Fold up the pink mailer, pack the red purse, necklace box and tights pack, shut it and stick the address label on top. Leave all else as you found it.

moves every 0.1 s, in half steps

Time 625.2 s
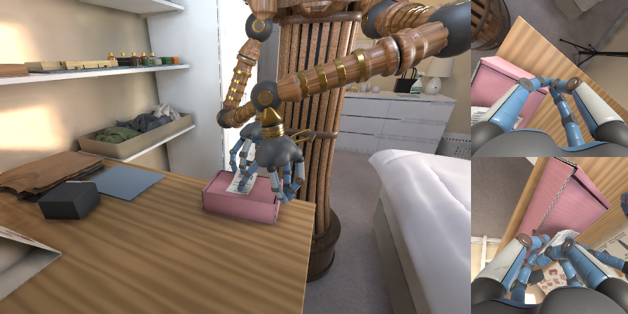C525 R514588420471585457453448429018t500488679i479500642m499526678r450500679e494572535 L540587383522597487585474454136t500510679i513499681m499355657r487500681e621484387

R496500499524502484500 Lm498513509
R499500504520500486500e562512469 Lm500513509
R502502513513500491500 Lm501513509
R504500517508500497500 Lm501513510
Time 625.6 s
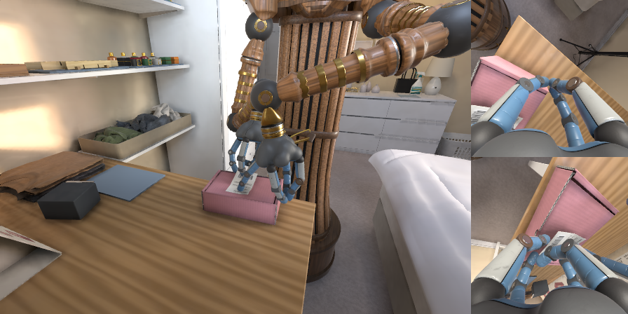C525 R515589421481594470448465422019t500488679i479500642m500527678r450500679e505575530 L540587383522597487585474454136t500510679i513499681m500355657r487500681e621484387

R503500518508500497500 Lm500514510
R504500517507500495500
R504500517507500495500e485496495 Lm498514510
R504500514507500495500e444484488 Lm497514510
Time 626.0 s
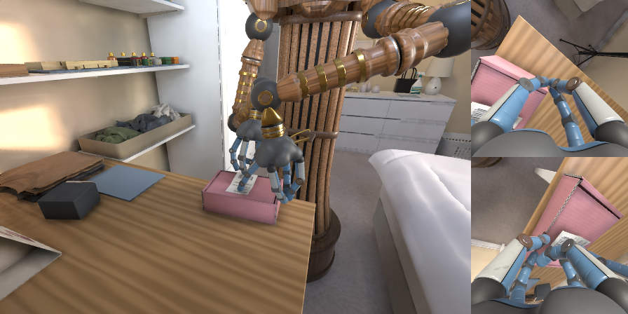C525 R516589425484595475447470420019t500488679i479500642m500527678r450500679e505575529 L540587383522597487585474455136t500510679i513499681m501355657r487500681e621484387

R504500511505500497500e401466480 Lm496514510
R501502511505500497500e375450474 Lm495514510
R500502513507500495500e398454478
Re450476488
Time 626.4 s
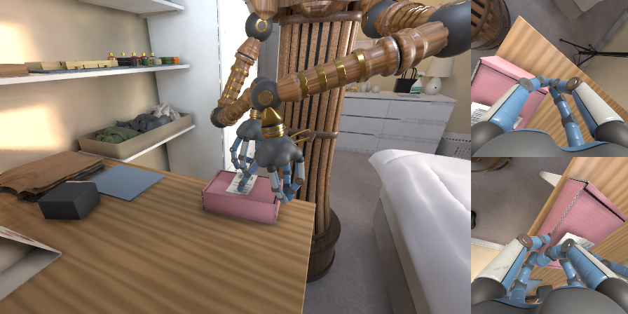C525 R516589428485597479446474420019t500488679i479500642m500527678r450500679e483566525 L540587383522597487585474454136t500510679i513499681m500355657r487500681e622484387

R500500503 Lm496514510
hold
Lm498514510
Lm499514510
